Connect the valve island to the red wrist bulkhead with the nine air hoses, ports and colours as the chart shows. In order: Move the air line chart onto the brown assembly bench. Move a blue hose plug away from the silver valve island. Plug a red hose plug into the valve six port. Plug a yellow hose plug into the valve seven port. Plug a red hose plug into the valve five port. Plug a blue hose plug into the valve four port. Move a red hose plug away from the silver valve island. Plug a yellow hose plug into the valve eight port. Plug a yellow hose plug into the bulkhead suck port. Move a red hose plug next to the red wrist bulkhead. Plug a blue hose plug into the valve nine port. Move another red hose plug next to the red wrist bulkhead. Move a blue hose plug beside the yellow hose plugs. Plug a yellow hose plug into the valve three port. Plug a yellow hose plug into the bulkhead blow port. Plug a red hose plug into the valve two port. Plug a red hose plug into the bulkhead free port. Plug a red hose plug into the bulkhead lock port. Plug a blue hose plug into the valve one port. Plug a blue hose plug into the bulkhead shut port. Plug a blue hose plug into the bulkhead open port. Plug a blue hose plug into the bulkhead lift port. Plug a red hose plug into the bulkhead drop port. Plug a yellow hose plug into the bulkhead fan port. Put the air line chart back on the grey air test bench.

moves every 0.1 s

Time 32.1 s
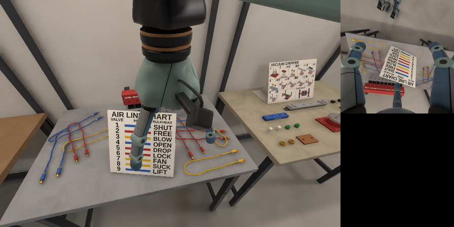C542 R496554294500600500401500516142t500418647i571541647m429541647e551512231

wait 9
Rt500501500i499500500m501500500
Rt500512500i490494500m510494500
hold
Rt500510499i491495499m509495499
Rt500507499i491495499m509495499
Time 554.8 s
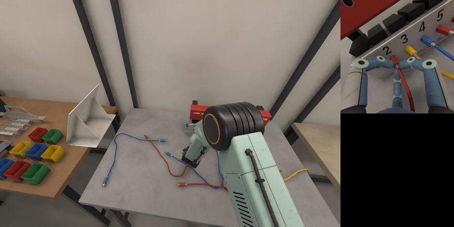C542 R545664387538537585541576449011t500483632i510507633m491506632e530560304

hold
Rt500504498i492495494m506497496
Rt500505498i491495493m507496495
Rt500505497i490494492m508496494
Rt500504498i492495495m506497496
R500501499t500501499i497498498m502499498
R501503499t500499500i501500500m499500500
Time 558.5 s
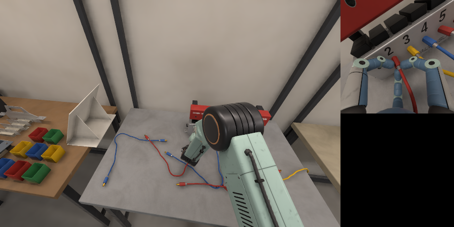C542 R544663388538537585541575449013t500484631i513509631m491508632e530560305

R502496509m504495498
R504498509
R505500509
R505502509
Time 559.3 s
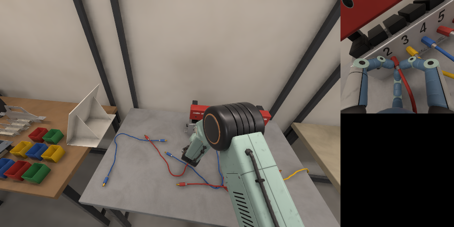C542 R545663388538537585541575449012t500484631i512507631m490507631e531560305

R499500499
R499500498
R499500498
Rt500501499i494498496m505497496
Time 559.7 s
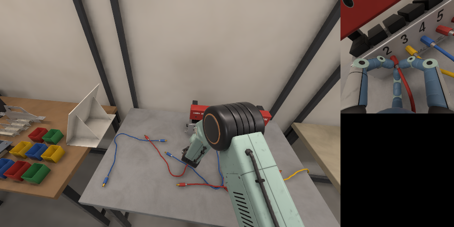C542 R545663387538537585541576449011t500484631i511506633m490506633e530560304

Rt500502499i493497496m506497496
Ri492497495m507497495
Rt500503498i492497494m508496494
Ri491496494
Ri493497495m507497495
R500502500t500501500i497499499m502499499
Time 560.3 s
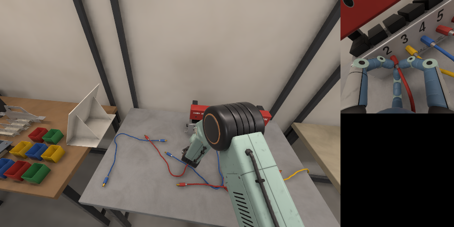C542 R545664387538537585541576449011t500484631i511506633m490506633e530560304

R500503500t500499500i501501500m499501500
R500503500t500496500i503502500m497502500
Rt500494500i505503500m495503500
R500501499t500491502i509505500m491505500
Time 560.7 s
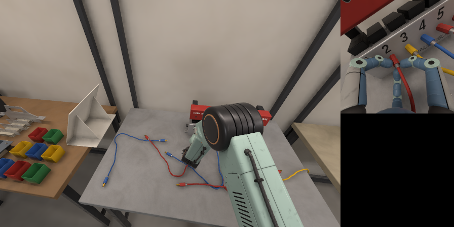C542 R545664387538537585541576449017t500480631i514507633m488507633e531560304

Rt500496501i507504500
R500499498t500499501i504503500
R500500498i502503500
R500500497t500501500i502503500
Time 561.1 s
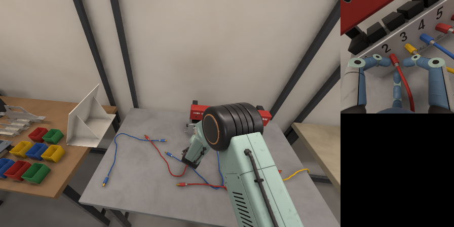C542 R545665386538537585541576449029t500476633i519510632m481511633e530560304

R500500497
Ri502503501
R500500499
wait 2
Rt500505500i497499501m504498500
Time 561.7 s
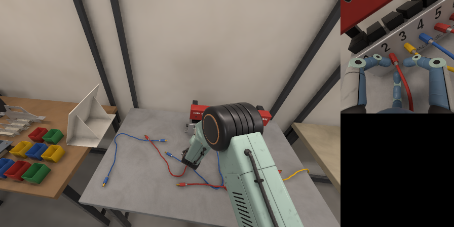C542 R544665385538537585541576449030t500477632i520511632m481511633e530560304

Ri496498500
Rt500505500i496498500m504498500
Rt500501500i495498500m504497500
Rt500499500i496498500m504497500
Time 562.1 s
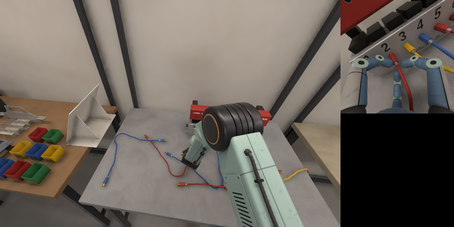C542 R544664385538537585541576449019t500481633i515509633m485508633e530560304

Ri496498500m504497500
Ri496497500m505498500
Rt500499500i496497500m505498500
Ri496497500m505498500
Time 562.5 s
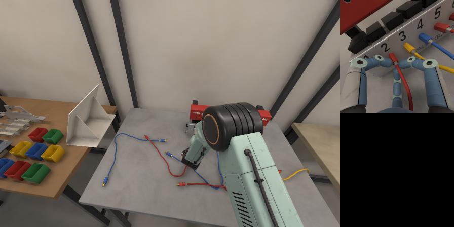C542 R544665385538537585541576449013t500480633i511506633m491506633e530560304

Ri495498500m505497500
Ri495498500m505497500
Ri495497500m505497500
Ri499500499m505497499
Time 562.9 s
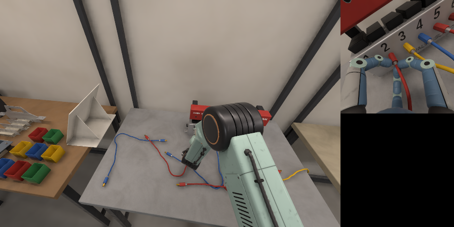C542 R544664385538537585541576449009t500479633i509504634m494503634e530560304

Rt500507497i492496494m508496494
Rt500514493i483492485m516491485
Rt500518490i477489479m520489479
Rt500514492i480491484m517491484
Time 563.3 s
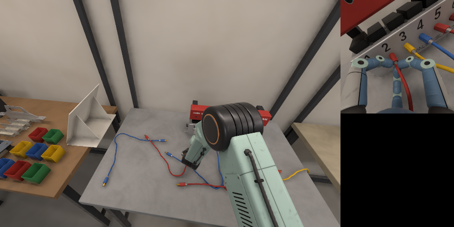C542 R544664385538536585541576450007t500482632i510504633m495503633e530560304

Rt500511494i483492488m514492488
Rt500509495i486494491m511494491
R501501502t500506497i490496494m508496494
Rt500504498i492497496m506497496
R501499504
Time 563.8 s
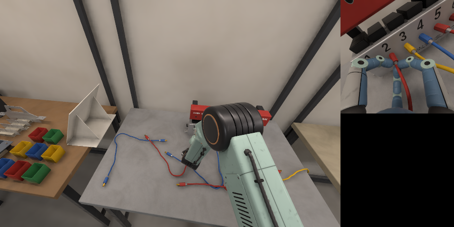C542 R544664385538536585541576449007t500482633i509504633m494503633e530560304

R501497506
R502498509
R503499513
R504501515
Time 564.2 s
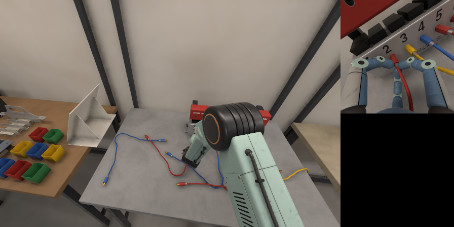C542 R545664387538537585541576449008t500483631i509506632m494505632e531560305

R504502517t500504499i491494496m508494496
R502502516i491493496m509493496
R500501515t500505499i490492496m509492496
R499500516i489492495m510492495
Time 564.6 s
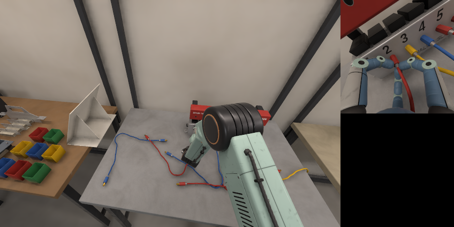C541 R544664388538537585541576449008t500484631i509507631m494506631e530560306

R499498516t500506498i489491494
R500496515i488490494m511490494
R501496515t500506497i487490493m512490493
R502496515
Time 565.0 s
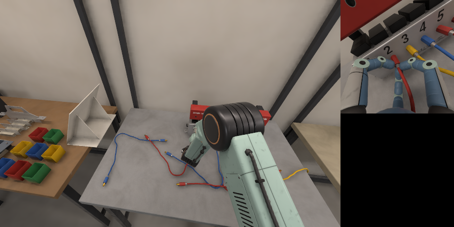C542 R544663388538537585541575449009t500485631i509509631m494508631e530560305

R504497515t500506497i486488492m513488492
R505499514t500507496i485488491m514488491
R505501514
R504501515i484487490m515487490
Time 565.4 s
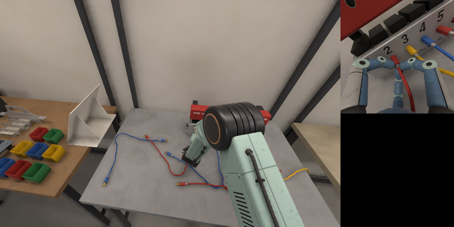C542 R545663388538537585541575449008t500485631i509508631m494508631e531560305

R502500514500500500500t500508495i483487489m515487489
R501500510
R501500506t500509495i482486488m517486488
R501500503t500510494i482486487m517486487
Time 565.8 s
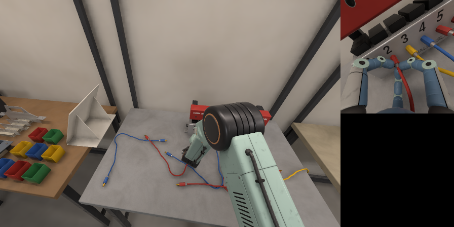C542 R544663386537537585542575449008t500484632i509507632m494506632e531560304

R501500502t500511493i481487486m518487486
R501500503t500512491i480487484m519487484
hold
Rt500514490i479487482m520487482
hold
Rt500515489i478487481m521487481
hold
Rt500516488i477486479m522486479
R500500505
R501500506t500517488i476486478m523486478
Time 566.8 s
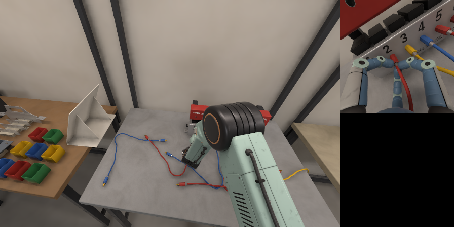C542 R544663386538536585542576449007t500483633i508506632m494505632e530560304

R501500509
R502501511t500518486i475485476m524485476
R504503514
R505504517t500518486i474484475m525484475
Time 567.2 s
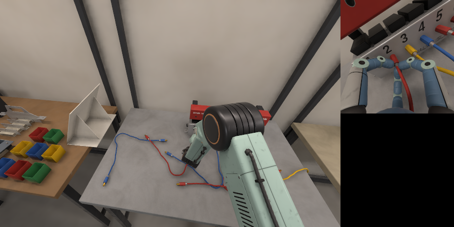C542 R545664387537536585542576450007t500484632i508507632m494505632e531560305

R503504517
R500503516
R498501517
R497498517
